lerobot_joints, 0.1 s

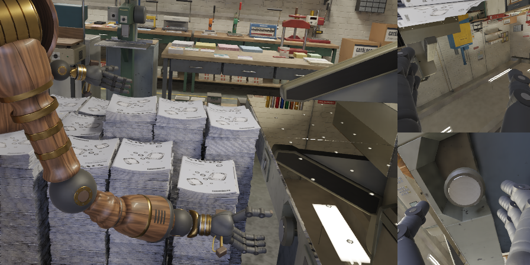R joints 12 7 52 -109 -47 -38, 627 -480 801, 70 -72 0, 19 18 -97, 102, tips 0 -60 145, 23 59 147, 0 59 147, -23 59 147. L joints 6 25 108 36 -31 -115, 685 303 1069, 97 -22 -14, 25 93 28, 126, tips 0 76 145, 23 -74 147, 0 -74 147, -23 -74 147. Torso joints 807. Camera -200 -1005 1396, 68 66 -32, 71 -70 8
{"right_j1.pos": 11.6, "right_j2.pos": 7.4, "right_j3.pos": 52.1, "right_j4.pos": -109.2, "right_j5.pos": -47.1, "right_j6.pos": -38.1, "right_grip.pos": 81, "right_thumb_x.pos": 0.0, "right_thumb_y.pos": -60.4, "right_thumb_z.pos": 144.9, "right_index_x.pos": 23.0, "right_index_y.pos": 59.0, "right_index_z.pos": 147.0, "right_middle_x.pos": 0.0, "right_middle_y.pos": 59.0, "right_middle_z.pos": 147.0, "right_ring_x.pos": -23.0, "right_ring_y.pos": 59.0, "right_ring_z.pos": 147.0, "left_j1.pos": 6.0, "left_j2.pos": 24.5, "left_j3.pos": 108.2, "left_j4.pos": 35.6, "left_j5.pos": -31.0, "left_j6.pos": -114.7, "left_grip.pos": 100, "left_thumb_x.pos": 0.0, "left_thumb_y.pos": 75.8, "left_thumb_z.pos": 144.9, "left_index_x.pos": 23.0, "left_index_y.pos": -74.1, "left_index_z.pos": 146.5, "left_middle_x.pos": 0.0, "left_middle_y.pos": -74.1, "left_middle_z.pos": 146.5, "left_ring_x.pos": -23.0, "left_ring_y.pos": -74.1, "left_ring_z.pos": 146.5, "t1.pos": 806.7}

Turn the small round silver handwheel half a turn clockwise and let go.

{"right_j1.pos": 13.2, "right_j2.pos": 7.9, "right_j3.pos": 49.8, "right_j4.pos": -109.8, "right_j5.pos": -47.0, "right_j6.pos": -36.9, "right_grip.pos": 71, "right_thumb_x.pos": 0.0, "right_thumb_y.pos": -49.4, "right_thumb_z.pos": 144.9, "right_index_x.pos": 23.0, "right_index_y.pos": 52.0, "right_index_z.pos": 147.0, "right_middle_x.pos": 0.0, "right_middle_y.pos": 52.0, "right_middle_z.pos": 147.0, "right_ring_x.pos": -23.0, "right_ring_y.pos": 52.0, "right_ring_z.pos": 147.0, "left_j1.pos": 6.0, "left_j2.pos": 24.4, "left_j3.pos": 108.1, "left_j4.pos": 35.5, "left_j5.pos": -31.0, "left_j6.pos": -114.7, "left_grip.pos": 100, "left_thumb_x.pos": 0.0, "left_thumb_y.pos": 75.8, "left_thumb_z.pos": 144.9, "left_index_x.pos": 23.0, "left_index_y.pos": -74.1, "left_index_z.pos": 146.5, "left_middle_x.pos": 0.0, "left_middle_y.pos": -74.1, "left_middle_z.pos": 146.5, "left_ring_x.pos": -23.0, "left_ring_y.pos": -74.1, "left_ring_z.pos": 146.5, "t1.pos": 806.7}
